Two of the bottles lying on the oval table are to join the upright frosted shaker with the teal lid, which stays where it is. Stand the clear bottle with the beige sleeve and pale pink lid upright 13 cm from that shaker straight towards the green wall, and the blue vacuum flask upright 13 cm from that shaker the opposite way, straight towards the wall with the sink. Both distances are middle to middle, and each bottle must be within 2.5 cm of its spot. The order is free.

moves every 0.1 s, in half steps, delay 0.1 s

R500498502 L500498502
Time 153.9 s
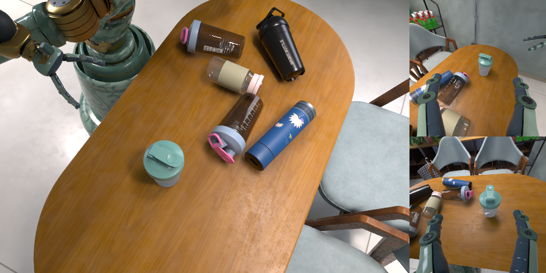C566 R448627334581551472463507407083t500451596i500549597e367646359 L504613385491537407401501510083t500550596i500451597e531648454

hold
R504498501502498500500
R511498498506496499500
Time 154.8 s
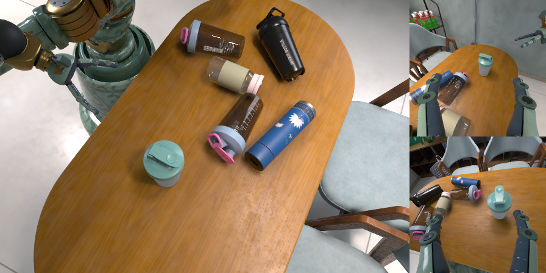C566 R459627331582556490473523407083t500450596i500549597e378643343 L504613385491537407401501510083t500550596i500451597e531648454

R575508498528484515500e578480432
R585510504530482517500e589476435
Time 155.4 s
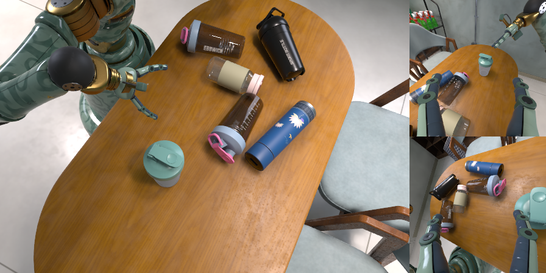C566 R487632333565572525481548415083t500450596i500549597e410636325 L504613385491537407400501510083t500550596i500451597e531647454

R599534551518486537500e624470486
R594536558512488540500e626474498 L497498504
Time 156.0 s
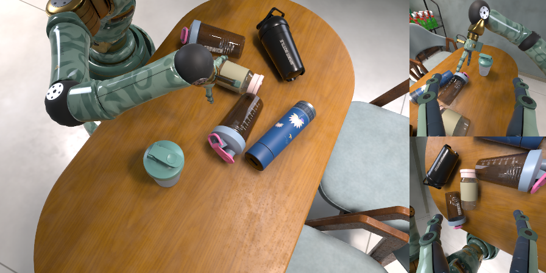C566 R516646352525587542468548418083t500450596i500549597e449628327 L504613385491537407401501510083t500550596i500451597e531647454

R549536571493496533500
R540532565491496529500
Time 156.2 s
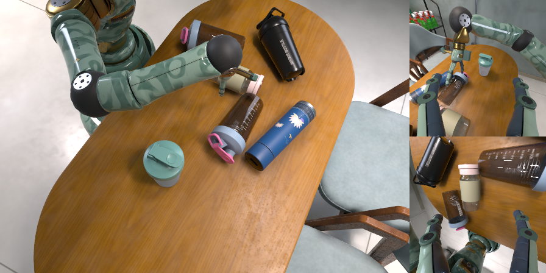C566 R521649357515590540464543417083t500450596i500549597e454627330 L504613385491537407401501510083t500550596i500451597e531647454

R533530560488498524500
R526526555489498520500e557492550
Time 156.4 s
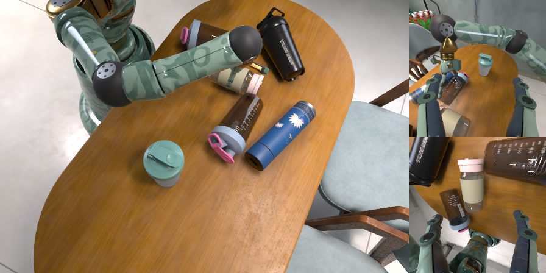C566 R526654366502593537461534415083t500450596i500549597e466626337 L504613385491537407401501510083t500550596i500451597e531647454

R519522546489498516500
R512516536490500513500
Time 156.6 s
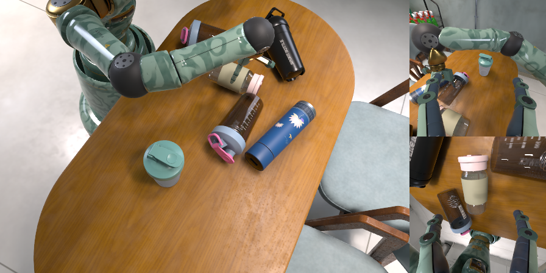C566 R528656370496594533459529413083t500450596i500549597e469625340 L504613385491537407401501510083t500550596i500451597e531647454

R508512526492500509500
R503506517497500506500
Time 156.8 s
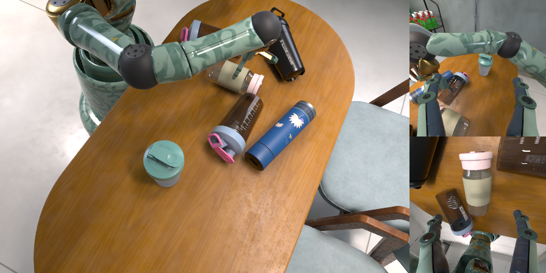C566 R530659375490595529458522412083t500450596i500549597e474625345 L504613385491536407401501510083t500550596i500451597e531647454

R501502508
hold
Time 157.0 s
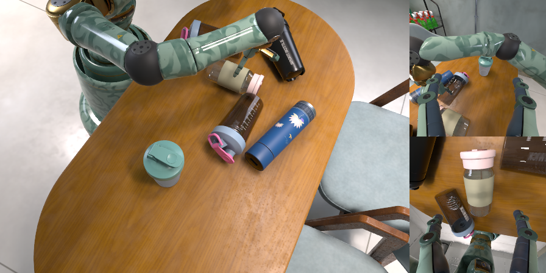C566 R530659376489595528457521412083t500450596i500549597e475625345 L504613385491536407401501510083t500550596i500451597e531647454

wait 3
R496496501
hold
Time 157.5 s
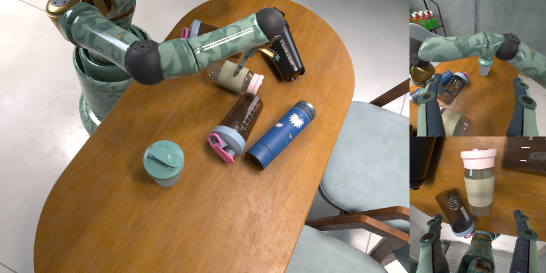C566 R531659376488595528457521412083t500450596i500549597e475625345 L504613385491536407401501510083t500550596i500451597e531647454

hold
hold
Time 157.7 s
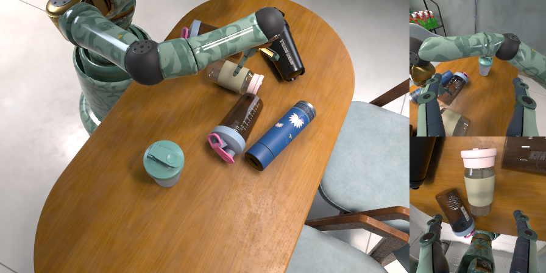C566 R530659377489595528457521412083t500450596i500549597e475625345 L504613385491536407401501510083t500550596i500451597e531647454

R498506502e508524501 L500506500e503506507
R498522502e517568497 L500522500e509512518
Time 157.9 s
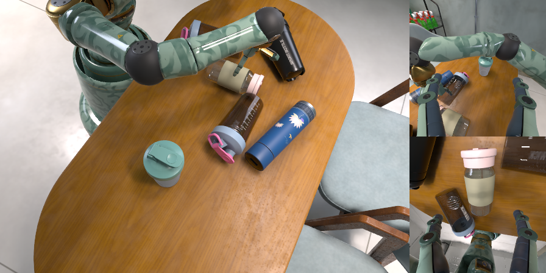C566 R530660377489595528457521412083t500450596i500549597e475626345 L504614385491536407401501510083t500550596i500451597e532647455

R500536500500500502500e521600495 L500534500e513520520
R498538500e522604500 L500538500e514526516
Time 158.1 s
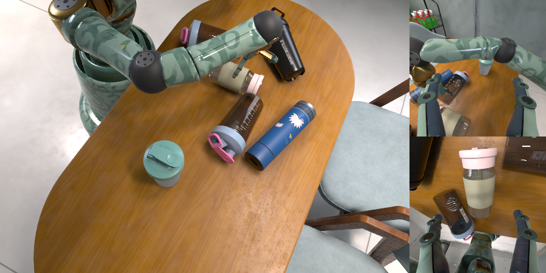C566 R530663377488595529457521412083t500450596i500549597e476631344 L504617385491537407401501510083t500550596i500451597e532648456

R496530501e520590503 L498530502e510520514
R496512501498500498500e517564509 L493514503e506508511
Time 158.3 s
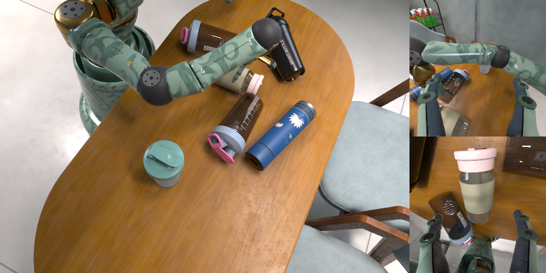C566 R530668377488595529457521412083t500450596i500549597e479647344 L504622385491537407400501510083t500550596i500451597e534651459

Re511534510 L493500503e501500506
hold
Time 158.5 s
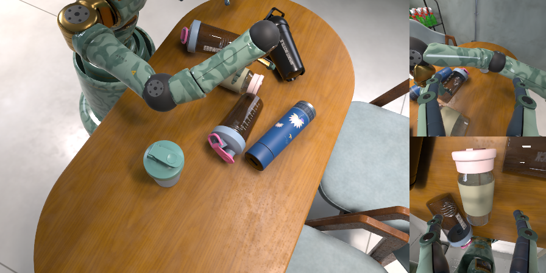C566 R530668376489595528457521412083t500450596i500549597e480650344 L504622385491536407401501510083t500550596i500451597e534651459

hold
hold
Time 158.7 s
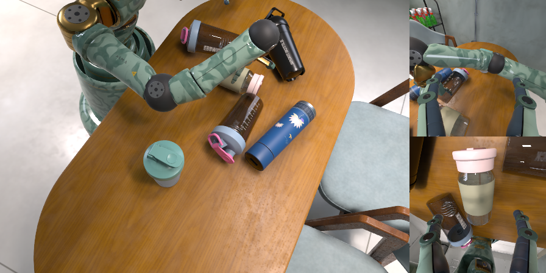C566 R530668377489595528457521412083t500450596i500549597e480651345 L504622385491536407401501510083t500550596i500451597e534651459

R501526506e498504498
R504554511e497506495
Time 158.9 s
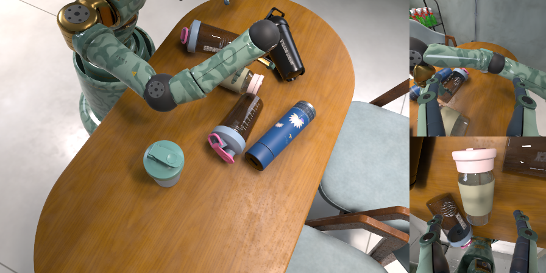C566 R530668377488595528457521412083t500450596i500549597e480651345 L504622385491536407401501510083t500550596i500451597e534651459

R506576515e496518497
R507586517e499532504
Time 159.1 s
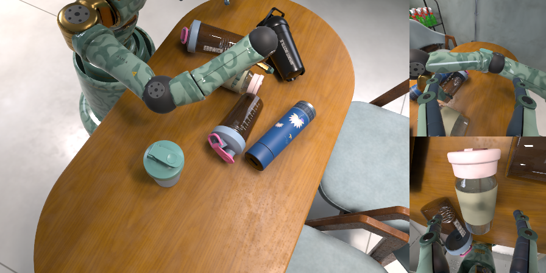C566 R531676378488595528457520412083t500450596i500549597e480652344 L504622385491536407401501510083t500550596i500451597e534651459

R506572513
R503546509
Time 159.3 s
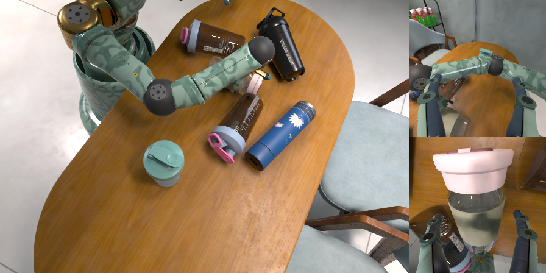C566 R532687380488595528457520412083t500450596i500549597e480657345 L504622385491536407401501510083t500550596i500451597e534651459

R499522506
hold
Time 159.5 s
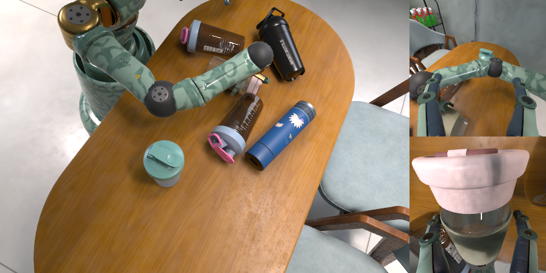C566 R532689381488595528457521412083t500450596i500549597e480658345 L504622385491536407401501510083t500550596i500451597e534651459

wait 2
Rt500505500i500495500
hold
Rt500505500i500496500
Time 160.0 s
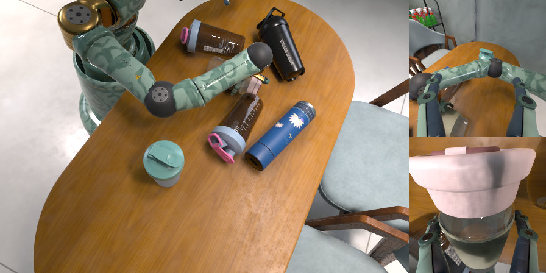C566 R532690381488595528457521412082t500453597i500546597e480658345 L504622385491536407401501510083t500550596i500451597e534651459

Rt500504500i500496500
Rt500504500i500496500
Ri500496500
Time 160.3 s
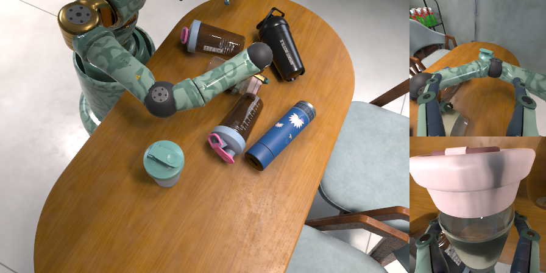C566 R532690381488595528457521412076t500457597i500543597e480658345 L504622385491536407401501510083t500550596i500451597e534651459

Rt500499500i500499500
Rt500513502i500478501
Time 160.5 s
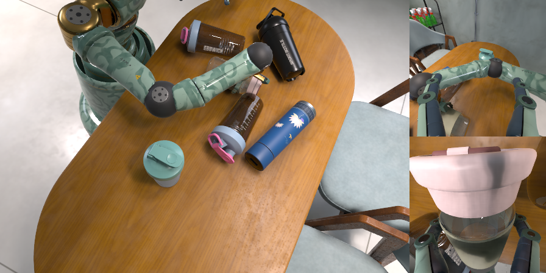C566 R532690381488595528457521412073t500458596i500542597e480658345 L504622385491536407401501510083t500550596i500451597e534651459

Rt500530499i500457493
Rt500542493i500444480
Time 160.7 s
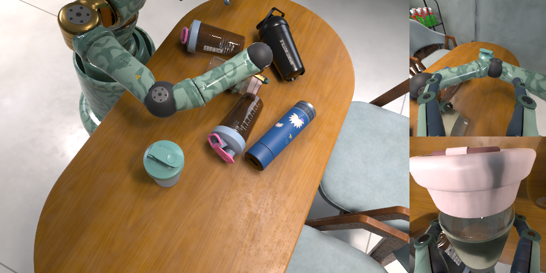C566 R532690381488595528457521412070t500459597i500540597e480658345 L504622385491536407401501510083t500550596i500451597e534651459

R498492500
R498482500t500541491i500445478
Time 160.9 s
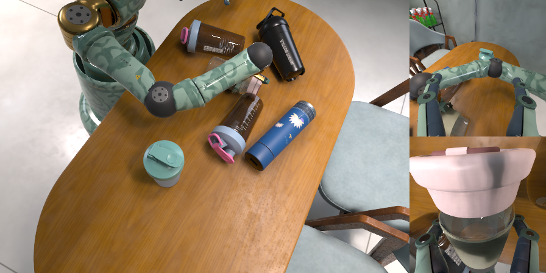C566 R532690381488595528457521412068t500460597i500539597e480658345 L504622385491536407401501510083t500550596i500451597e534651459

R498464502
R498446502t500540491
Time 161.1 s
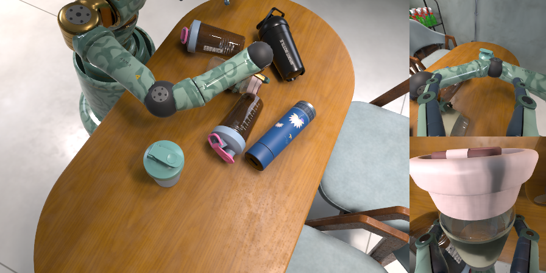C566 R532688381488595528457520412068t500461597i500539597e480658345 L504622385491536407401501510083t500550596i500451597e534651459

R498436502e509462506
R498430500e507452505
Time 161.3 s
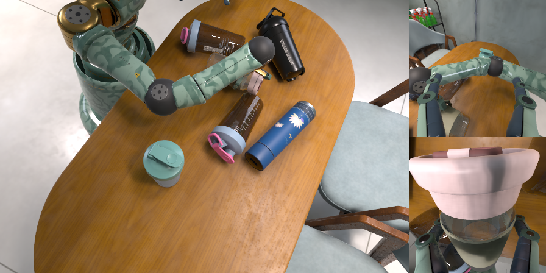C566 R532683381488595528457521412068t500461597i500540597e480655345 L504622385491536407401501510083t500550596i500451597e534651459

R498436500e507450507 L498498502
R498450502e503456507
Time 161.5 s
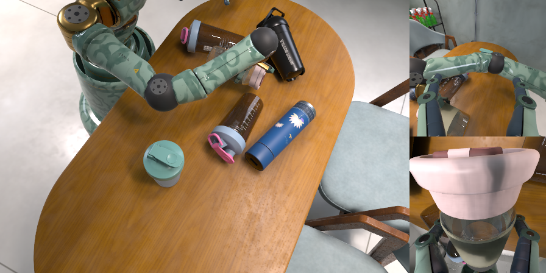C566 R532674381488595528457520412068t500461597i500540597e481647345 L504622385491536407401501510083t500550596i500451597e534651459

R498468502e499470504
hold
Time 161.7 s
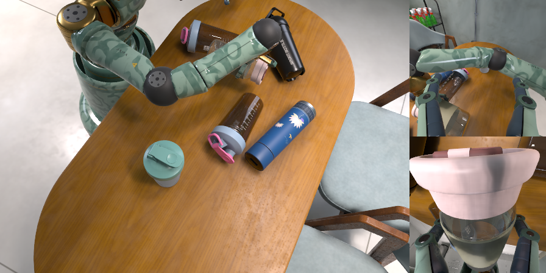C566 R532670381488595528457520412068t500461597i500540597e481645346 L504622385491536407401501510083t500550596i500451597e534651459

hold
hold
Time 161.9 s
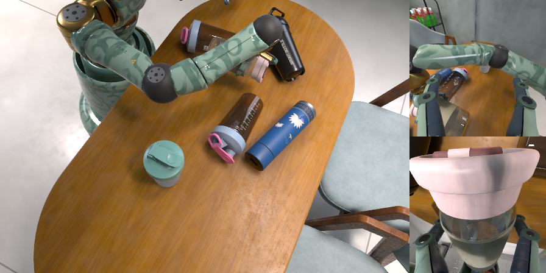C566 R532668381489595528457521412068t500461597i500540597e481643346 L504622385491536407401501510083t500550596i500451597e534651459

R506476487501496492500
R513452470501492484500
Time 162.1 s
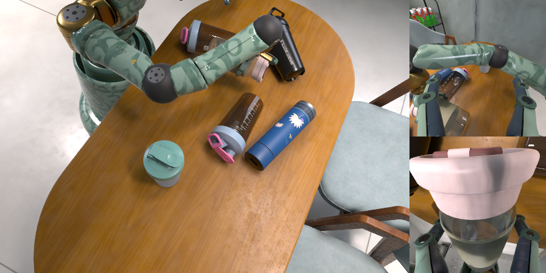C566 R533668380489595528458521412068t500461597i500540597e480642346 L504622385491536407401501510083t500550596i500451597e534651459

R514436450498490475500
R511432435497488469500
